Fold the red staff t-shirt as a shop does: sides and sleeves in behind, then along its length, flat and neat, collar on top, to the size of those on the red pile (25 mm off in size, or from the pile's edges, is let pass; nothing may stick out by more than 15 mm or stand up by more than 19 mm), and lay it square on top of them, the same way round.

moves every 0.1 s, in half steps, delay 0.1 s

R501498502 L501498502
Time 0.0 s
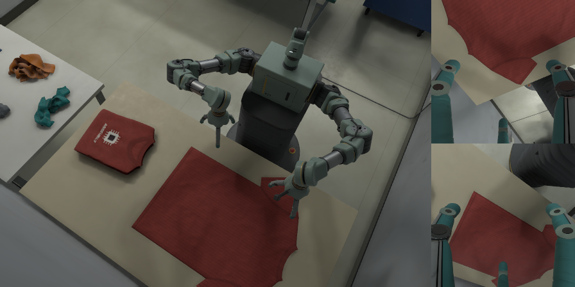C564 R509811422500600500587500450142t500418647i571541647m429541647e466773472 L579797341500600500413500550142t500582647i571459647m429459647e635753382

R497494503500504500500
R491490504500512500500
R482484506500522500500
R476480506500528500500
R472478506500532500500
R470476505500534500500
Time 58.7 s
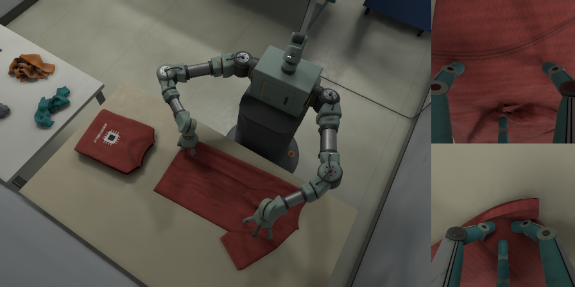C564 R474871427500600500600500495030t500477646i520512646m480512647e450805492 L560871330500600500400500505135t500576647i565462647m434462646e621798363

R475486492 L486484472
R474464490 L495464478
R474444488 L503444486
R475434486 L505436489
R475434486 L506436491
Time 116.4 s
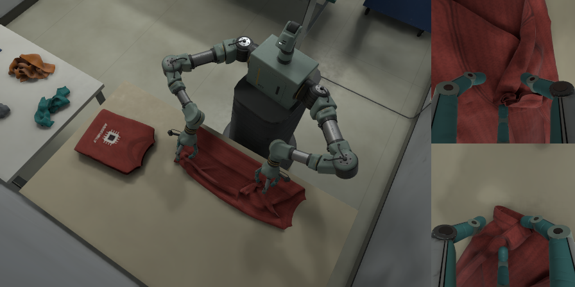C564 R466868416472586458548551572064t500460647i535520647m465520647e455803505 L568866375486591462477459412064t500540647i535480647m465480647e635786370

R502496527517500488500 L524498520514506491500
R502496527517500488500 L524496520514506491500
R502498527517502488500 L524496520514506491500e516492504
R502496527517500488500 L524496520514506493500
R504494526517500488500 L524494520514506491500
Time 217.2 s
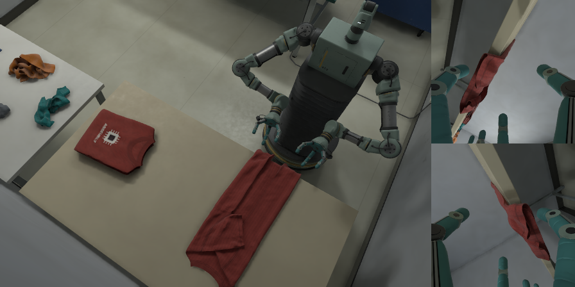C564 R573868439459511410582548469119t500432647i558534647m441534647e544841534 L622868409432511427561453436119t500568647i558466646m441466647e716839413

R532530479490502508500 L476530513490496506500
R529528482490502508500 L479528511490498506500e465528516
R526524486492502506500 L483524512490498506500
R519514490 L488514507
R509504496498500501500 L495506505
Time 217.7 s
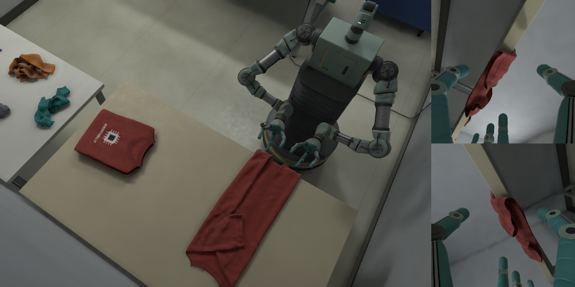C564 R580876434457501410578550463119t500432647i558534647m441534647e553852527 L617876411434500425565450442119t500568647i558466646m441466647e708848418

hold
hold
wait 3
R500498502 L502496500
R498498501
hold
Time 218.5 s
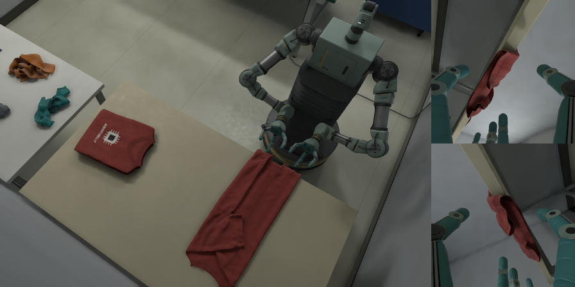C564 R581876434457500410578550463119t500432647i558534647m441534647e554852527 L616876412434500425565450443119t500568647i558466646m441466647e708849419

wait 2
L502498500
R499496498 L499496498
R496496493 L496496493
R494496490 L494496490
R495496488e499492485 L492496490
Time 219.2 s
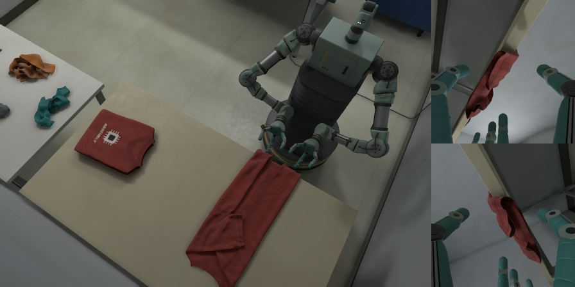C564 R580876433457500410578550463119t500432647i558534647m441534647e553852527 L616876411434500425565450443119t500568647i558466646m441466647e708848418

R494496490e499490485 L494496490
R494494490 L492494490
R492494490 L494496490
R492494490 L494496490
R492496490498502500500 L494496490
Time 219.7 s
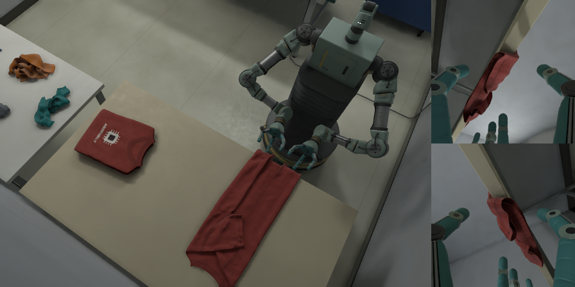C564 R578876431457500410578550463119t500432647i558534647m441534647e553850525 L614876408434500425565450443119t500568647i558466646m441466647e707847418

R494496490 L492496490
R494496490 L492496490
R494496490 L494496490
R494496490 L494494490500502500500
R494496490 L494494490
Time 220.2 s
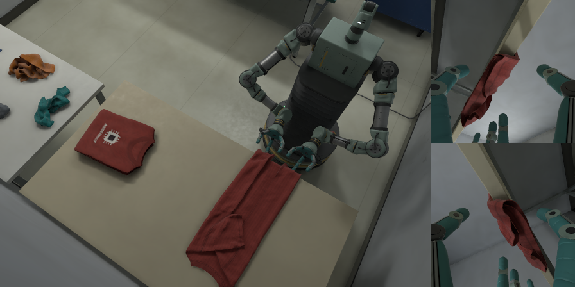C564 R577875428456500410578550462119t500432647i558534647m441534647e553850524 L612875406434500425565450442119t500568647i558466646m441466647e706846417

R494494490 L495496488
R494496490 L494498490
R494496490 L494496490
R492496490 L492494490
R492494490 L492494490
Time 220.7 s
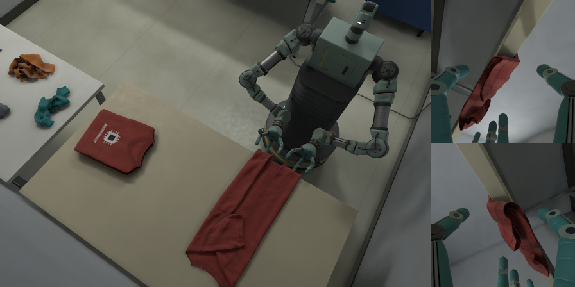C564 R575875426456500410578550462119t500432647i558534647m441534647e553849522 L611875403433500426565450442119t500568647i558466646m441466647e705844416

R494494490 L492496490
R495496488 L494496490e489488495
R494496490 L494496490
R492496490 L494496490
R494496490 L494496490
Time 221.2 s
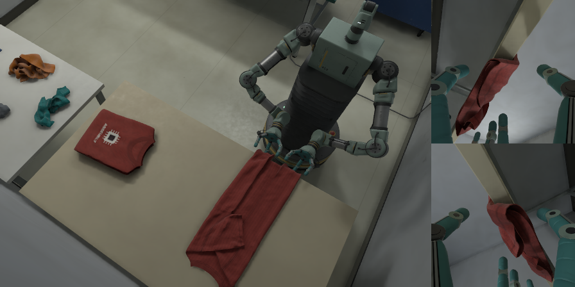C564 R573875423456500410578550462119t500432647i558534647m441534647e553847521 L609874400433500426565450442119t500568647i558466646m441466647e704842415

R494496490 L492496490
R494496490 L492496490
R492494490e499488487 L492496490
R494494490 L494494492
R495490495 L497490495
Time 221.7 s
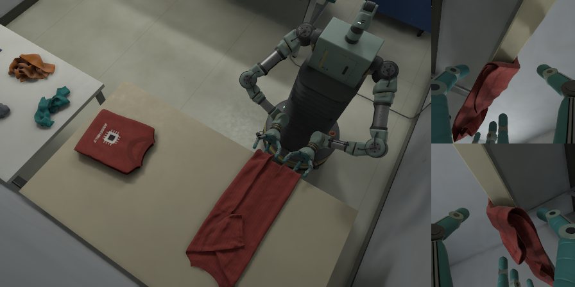C564 R572874420456500410578550462119t500432647i558534647m441534647e553846520 L607874398433500426565450442119t500568647i558466646m441466647e703841415

R498488500 L500488500
R500484502 L501484502
R501484502 L501484502
R501482502 L501482502
R501482502 L502482500
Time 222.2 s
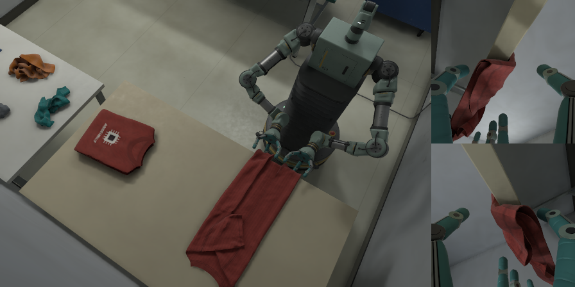C564 R571872420456500410578550462119t500432647i558534647m441534647e552844519 L607872397433500426565450442119t500568647i558466646m441466647e703840414

R501482502 L501482502
R501484502 L501482502
R503484503 L501484502
R503484503 L503484503
R503482503 L503484503
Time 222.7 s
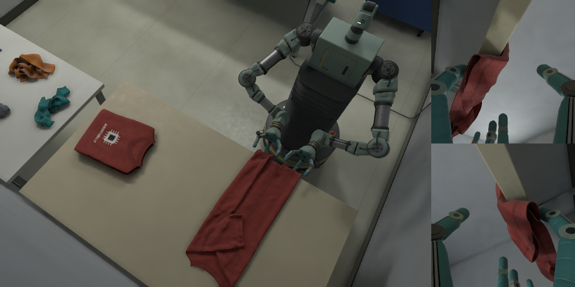C564 R572869420456500410578550462119t500432647i558534647m441534647e551843519 L607869397433500426565450442119t500568647i558466646m441466647e703839414

R501482504 L503484505
R503482505 L501484504
R503484505 L503484505e497488495
R505486505 L503484505
R504486507 L504484507
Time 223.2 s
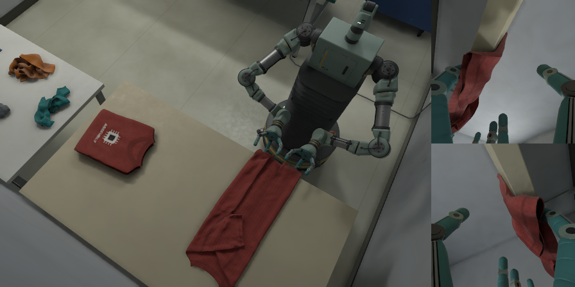C564 R572866420456500410578550462119t500432647i559534647m441534647e550842520 L608866398433500426565450442119t500568647i558466646m441466647e704837413

R504486507 L504486507
R504484507 L506484508
R504484507 L504484507
R504484507 L504484507
R504486507e497492495 L504486507
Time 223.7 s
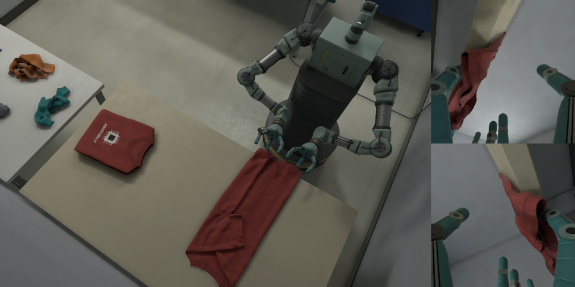C564 R573863422456500410578550462119t500432647i559534647m441534647e550842520 L608863399433500426564450442119t500568647i558466646m441466647e705836412

hold
hold
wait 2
R501498502t500502500i498499500m502499500 L500498502t500498500i498501500m502501500
R502500500t500505501i496498501m503498501 L500500502499500498500t500494500i494504501m505503501
R502502500t500510501i489493501m511494501 L500502502t500496500i497502500m503502500
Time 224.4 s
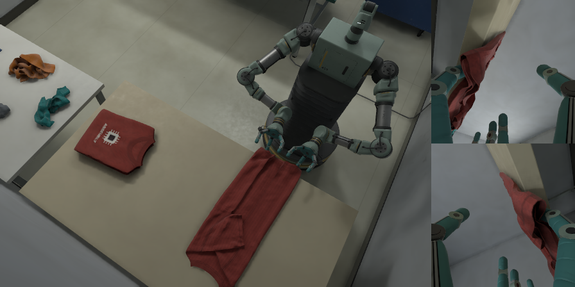C564 R573862422456500410578550462116t500434647i557533647m443533647e549841520 L609862400433500426564450442115t500565647i557467646m443467647e705836412

R502504500t500504500i496498500m503498500 L500504502t500497501i496503501m504503501
R501506502i498499499m502499499 L501506502t500493501i489506501m511506501
R501506502t500499499i498499499m501499499 L501506502t500498500i496502500m503502500
R500506502t500501499 L501506502t500499499i497501499m502501499
R500504500t500503500i496498500m503498500 L500504500t500500499i499501499m502501499
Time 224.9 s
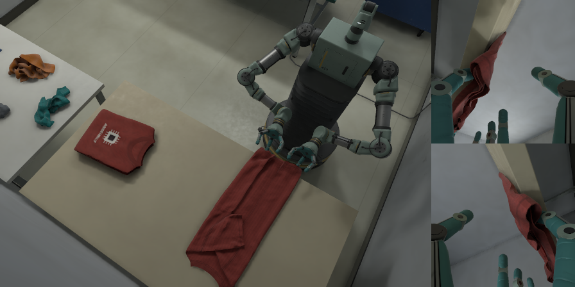C564 R573863422456500410578550462104t500439647i551529647m448530647e550842520 L609864400433500426564449442099t500560647i549472647m450471647e705836412

R500506502t500505500i497498500m504498500 L500504502t500498500
R501506502i495497500m504498500 L500504502t500496500i496503500m504502500
R501506502t500503500m504498500 L501504502t500495500m504502500
R502504500t500506500i495497500m504498500 L502506500t500495500i495503500m504503500
R502504500t500503500m504498500 L502506500m504503500
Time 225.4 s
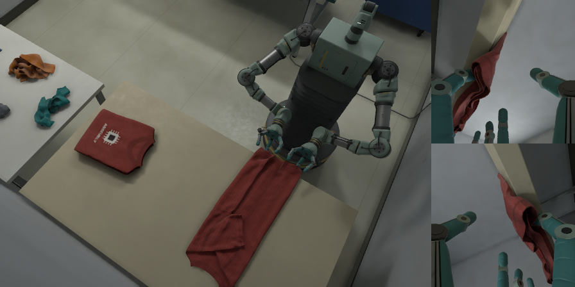C564 R573865422456500410578550462092t500444646i546526646m453527647e550842520 L608865400433500426564449442091t500556647i546474647m454473647e705837413

R502504500t500506500i496497500m504498500 L501506502t500493500i496502500m504503500
R501506502t500503500i496498500m504498500 L500504502t500501500i498501500m502501500
R500506502t500505500i496498500m504497500 L500504502t500496499i492505499m508504499
R500506502t500505500i496498500m504497500 L500504500t500497500i497502500m503501500
R500504500t500505500i496498500m504497500 L501506502t500491500i496502500m504502500
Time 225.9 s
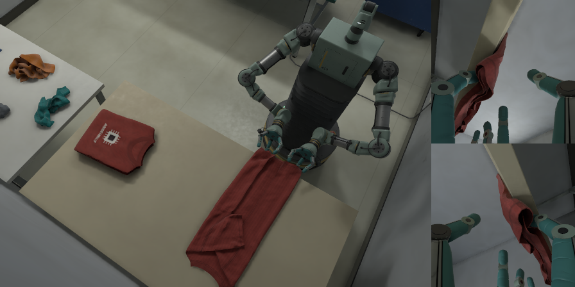C564 R573867422456500410578550462079t500452647i540523646m459524647e551843520 L608867400433500426564449442078t500551646i539478646m461477646e704838413

R502504500t500505500i496498500m504498500 L501506502t500498500i497501500m503502500
R502504500t500505500i496498500m505498500 L501506502t500494500i490505499m510506499
R501504502t500505500i496497500m505498500 L500504502t500495500i496502500m504503500e492498500
R501504502t500505500i496497500m505497500 L500504502t500491500i496502500m504502500e492498500
R501504502t500505500i496497500m505497500 L500504500t500495500i498501501m502501501e494498501
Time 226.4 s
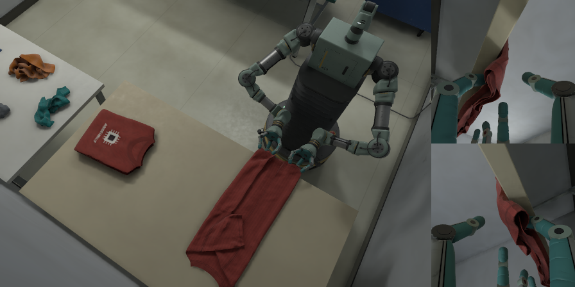C564 R573869422456500410578550462065t500459647i535520647m465521647e551844520 L608869400433500426564449442061t500542647i532481646m468482646e704839414

R500504500t500505500i496498500m505497500 L502504500t500495500i497502500m504502500e498502501
R500504500t500505500i495498500m505497500 L502504500t500495500i497502500e498502501
R500506500t500505500i495498500m505497500 L501504502t500495500i496503500m504503500e495504503
R501506502t500505500i496498500m504497500 L502506500t500495500m504502500e495504503
R501506502t500502499i497498499m503498499 L501506502t500495500i496502500m504502500
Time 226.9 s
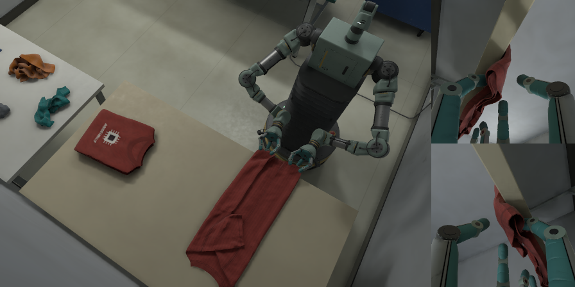C564 R573870422456500410578550462050t500467647i529517647m472516647e552845520 L608870400433500426564449442049t500533646i528484646m472484646e704839414

R501506502t500507498i491494497m510494497 L502506500t500495500i496502500m504502500
R501504502t500504500i496497500m505498500 L500504502t500498500i498501500
R502504500m503498501 L500504500t500493498i491505497m509505497
R502504500t500502501i499499501m502499501 L500506502t500495500i496502500m504502500
R500506500t500503501i497498501 L501506502i497502501m503502501
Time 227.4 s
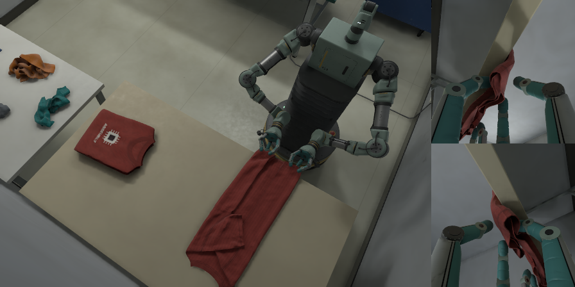C564 R573872422456500410578550462037t500473646i523513646m478513647e552846520 L608872400433500426564449442033t500526646i522487645m479488645e703840414

R500506502t500504500i496498500m504497500 L501506502t500498501i499501501m501501501
R500504502t500505500i496498500m504498500 L501504502t500496501i497502501m503502501
R501504502t500505500i495498500m504498500 L500504502t500496500i496503500m504502500
R502504500t500505500i496498500m504498500 L500504502t500495500i496502500m504502500
R502506500t500505500i496498500m504498500 L500506500t500495500i495503500m505503500
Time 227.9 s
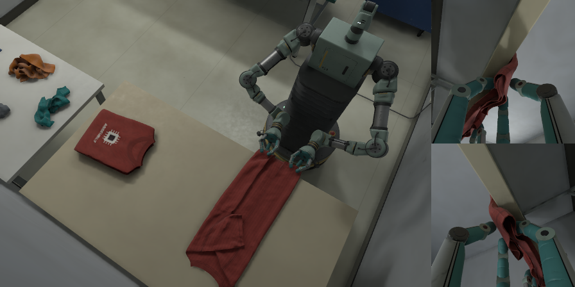C564 R573874422456500410578550462024t500480647i518510647m483510647e553846520 L608874400433500426564449442024t500520647i518490647m483490647e703841415

R501506502t500505500i496497500m504498500 L502506500t500495500i495503500m504503500
R500506502t500505500i496497500m504497500 L502506500t500495500i495503500m504503500
R500506502t500505500i496497500m504497500 L501504502t500495500i495503500m505503500
R500504500t500505500i495498500 L501504502t500496498i495503497m505503497
R501502502t500506497i492496496m507496496 Lt500490495i487508492m513507492
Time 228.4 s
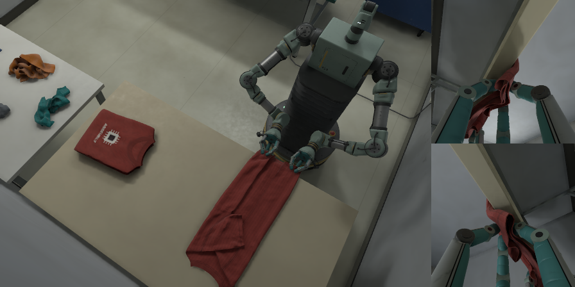C564 R573876422456500410578550462011t500487647i513507647m489506647e553847520 L608876399433500426564449442010t500513647i512493647m489494647e703842415

Rt500512494i485491491m515492491 Lt500485492i481511488m519510488
Rt500513493i483490489m518490489
Rt500514493i481489488m519490488 L500498502t500486493i482510488m518510489
Li481510488
R500498500t500514492i480489487
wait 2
R501498502 Lm518510488
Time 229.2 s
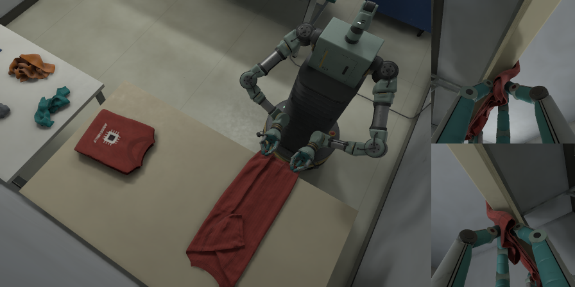C564 R573876422456500410578550462003t500491645i510506646m492503645e554848520 L608876400433500426564449442003t500510646i509495646m492496645e703843416

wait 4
R503490505505500497500 L505492505505500497500
R506484510510500494500e488480497 L508486508509500496500
R507476512513500491500 L511478513512498493500
R509476514514500491500 L511476513514498491500
R508474516515500489500 L513472515515500489500
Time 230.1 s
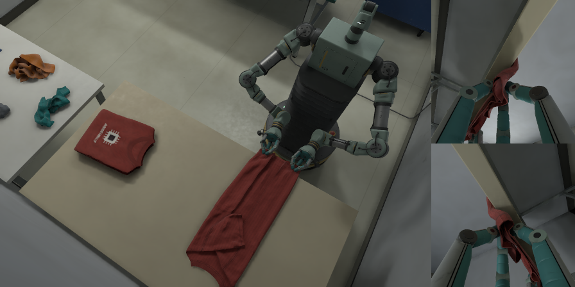C564 R574875423456505410579549464003t500491645i510506646m492503645e552845520 L609875401433505426563451440003t500509646i509495646m492496645e704841415

R510472517515500489500 L513472515517500490500e510470486
R510470519517500490500 L514470518517500490500e508468485
R512468519517498490500 L514468518517500490500
R514468520519498488500 L516468520517500488500
R513466522517500488500 L514466520517500488500
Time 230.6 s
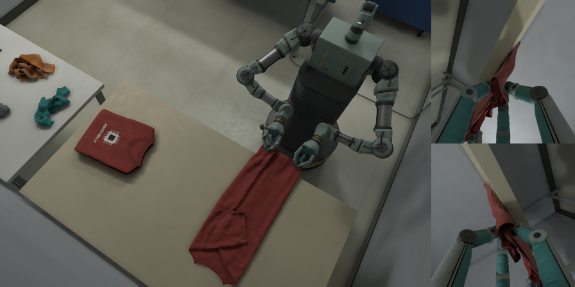C564 R576870426458520412583547471003t500491645i510506646m492503645e548841522 L612870404435520427559454434003t500509645i509495646m492496645e707835412

R513462522517500488500 L515464522517500488500
R515462522517500488500 L516462520517500488500
R515460522519500488500 L515462522517500488500
R515460522519500488500 L515460522517500488500
R515458524519500488500e490462489 L515458524519500488500
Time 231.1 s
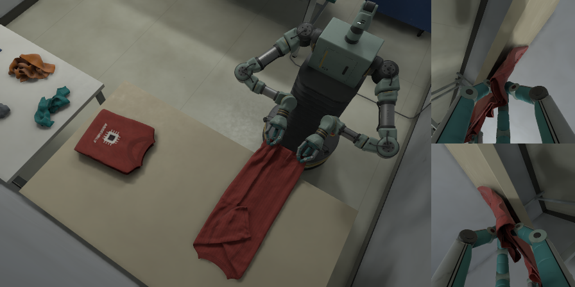C564 R579863431461536415588542477003t500491645i510506646m492503645e546835522 L615863408437536431555458428003t500509645i509495646m492496645e709829410

R515456524517500488500e491460487 L517456525519500488500
R517456525517502488500e492458484 L517456525517500488500
R517456525519502488500 L517456525517500488500
R517454523519500488500 L515456524520498486500
R517456523520500486500 L515454524520498486500
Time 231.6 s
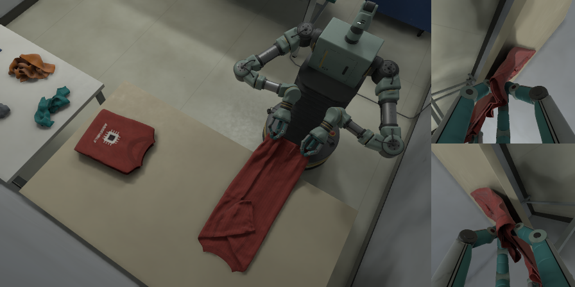C564 R582854436464551422591537482003t500491645i510506646m492503645e544827519 L619854414441551437551463422003t500509645i509495646m492496645e708821407

R515456522520500486500 L515456524520500486500e490434491
R515456522520500486500 L515456524517500488500
R515456522519500488500 L515456522517500488500
R517456523517500488500 L515456522517500488500
R515456522517500490500 L515456522517500488500
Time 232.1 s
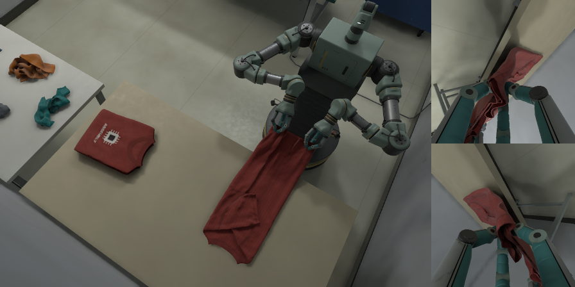C564 R586844442471567431595529488003t500491645i510506646m493503645e542811515 L622845419448566446548471417003t500509645i509495646m492496645e706804405

R515456522517500490500 L515458522517500488500
R513458522517500490500 L513458522517500490500
R514460520517500488500 L514460520517500490500
R514460520515500489500 L512460519515500489500
R512460517515500489500 L512460517515500489500
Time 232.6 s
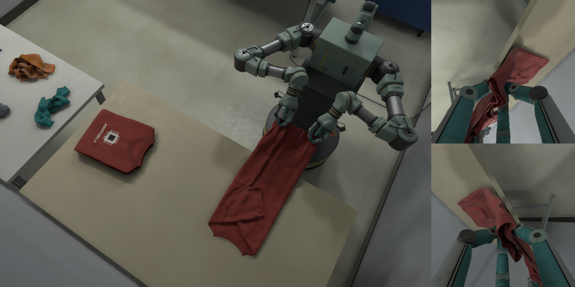C564 R589837446476576440597523491003t500491645i510506646m493503645e542800515 L625837423453576455546477414003t500509645i510495646m492496645e706794406

R512462517514500491500 L512462517514500491500
R510464517514500491500 L512464517514500491500i481511487
R510466517513500491500 L510466517513500491500
R511468515512500493500 L509468514513500491500
R509470514512500493500 L509470514512500493500
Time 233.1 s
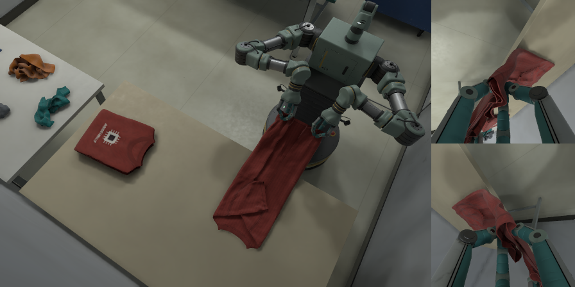C564 R591829449482584448598517493003t500491645i510506646m493503645e542789515 L627830427459583463544483412002t500509645i510495646m492496645e707784407

R509472513510500494500 L509472513510500494500
R506480510507500496500 L506480508
L503488505502500499500
L501496504
hold
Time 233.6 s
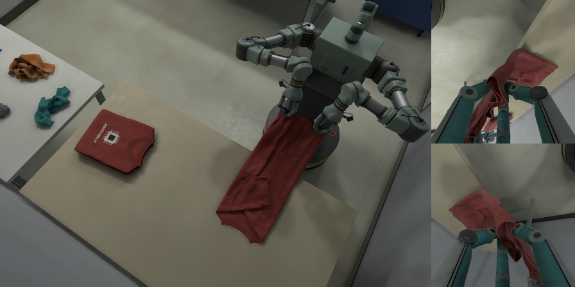C564 R593825452486588454599513494003t500492645i510506646m493503645e543784516 L629825429462587469544487411002t500509645i510495646m492496645e708779408

hold
hold
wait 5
R506488510500500498500 L506488508502500499500
R512478517503500495500 L511478515505500495500
R515470522508500494500 L516468520508500494500
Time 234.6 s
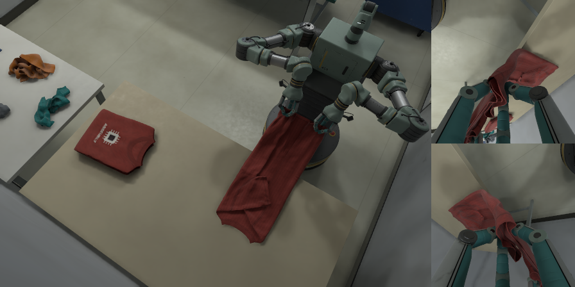C564 R593824452486588455599512494003t500492645i510506646m493503645e543783516 L629824430463588470544488411002t500509645i510495646m492496645e708779408

R515468522510500494500 L515466522510500492500
R510470517510500492500 L512468517510500492500
R508472510511500490500e501488502 L508472510513500491500
R501476502513500489500e502494499 L501476502513500491500
R497478497517500490500e504496493 L497478495515500489500
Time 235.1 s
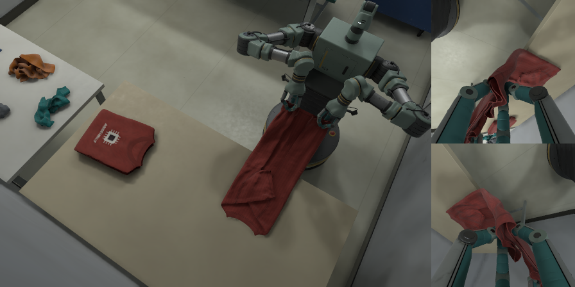C564 R596818456492592461600507495003t500492645i510506646m493503645e544777518 L632818433468592477543492410002t500509645i510495646m492496645e709772410

R492480490517500490500 L492480490517500490500
R489480485517500490500 L490482483517500490500
R485484478515500489500 L485484478517500490500
R482486473514500491500 L482486473515500489500
R477490468513500491500 L477488468515500489500
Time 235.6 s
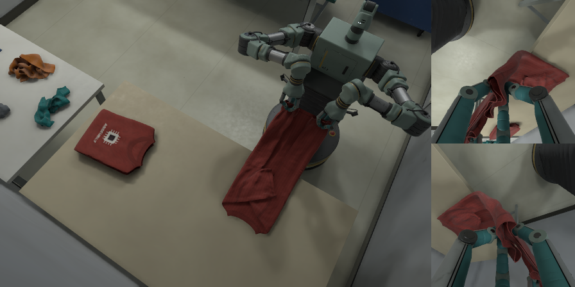C564 R593814453500596473600499495002t500492645i510506646m493502645e545776516 L630815430476596489543500410002t500509645i510495646m492496645e708771410

R476492465513500491500 L476492465513500491500
R474494465512500493500 L476494465512500493500
R477494468510500494500 L477496468510500494500
R487496478507500496500t500512493 L485496478
R494496490
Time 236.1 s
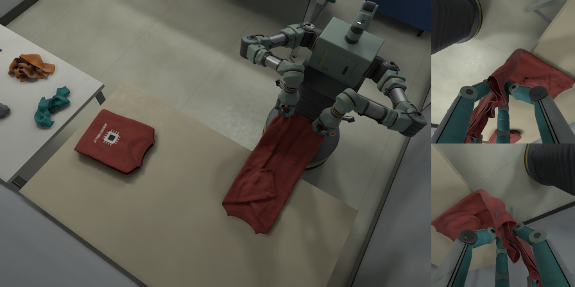C564 R588813445506598483600493495002t500492645i510506646m493501644e548776512 L624814422482598499543506410002t500509645i510495646m492496645e702771410

R500496500500500500500
hold
L501496502500500500500
hold
hold
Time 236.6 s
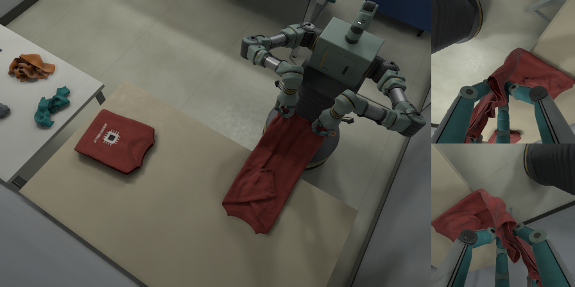C564 R588813444506598483600493495002t500492645i510506646m493501644e548776511 L624813422483598499543507410002t500509645i510495646m492496645e701772410

hold
B501500500
B506500500
B513500500
B520500500
B527500500
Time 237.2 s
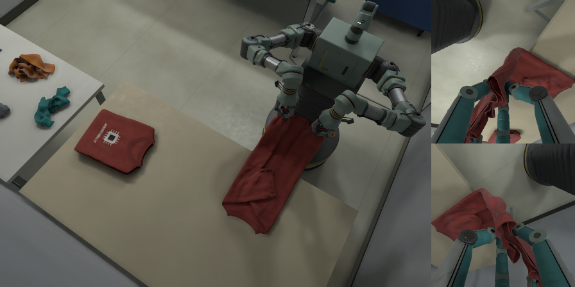C564 R587813443506598483600493495002t500492645i510506646m493501644e547776509 L623813421482598499543506410002t500509645i510495646m492496645e700772409

B533500500
L502498500 B539501499
B544501499
B548501500
B551500500
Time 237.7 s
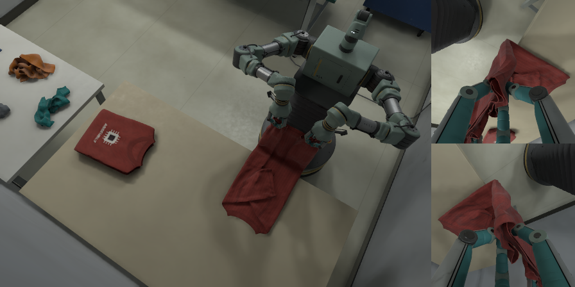C564 R577813428506598483600493495002t500492645i510506646m493501644e537776495 L613814406483598499543507410002t500509645i510495646m492496645e690772394

B554500500
B557500499
B558501500
B558501499
B557501500
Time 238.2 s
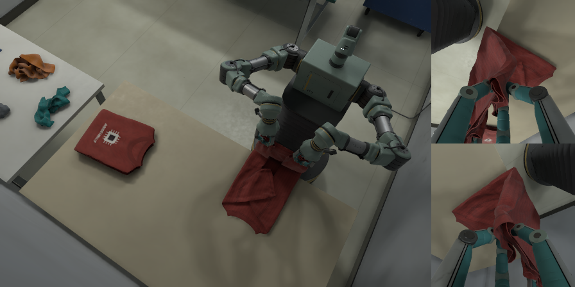C564 R561813405506598483600493495002t500492645i510506646m493501644e522776472 L597814383483599499543507410002t500509645i510495646m492496645e675772371

B555500499
B552500500
B549500499
B545500500
B541500500
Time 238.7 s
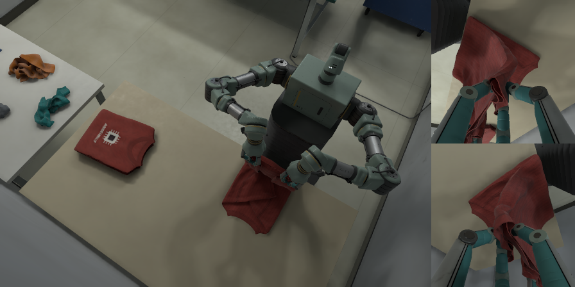C564 R546813383506598483600493495002t500492645i510506646m493501644e506776449 L582814360483599499543507410002t500509645i510495646m492496645e659772348

B535501500
B529501500
B522500500
B516500500
B508500499
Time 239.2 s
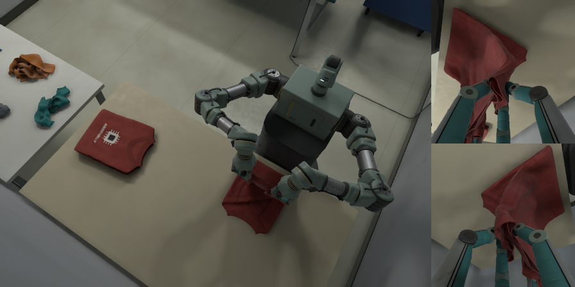C564 R536814368506598483600493495002t500492645i510506646m493501644e497776435 L572814345483599499543507410002t500509645i510495646m492496645e650772334

hold
hold
hold
hold
hold
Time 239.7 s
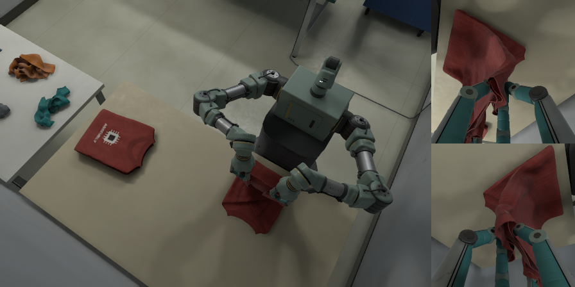C564 R535813368506598483600493494002t500492645i510506646m493501644e496776434 L571813345483598499543507410002t500509645i510495646m492496645e648772333

hold
hold
hold
hold
hold
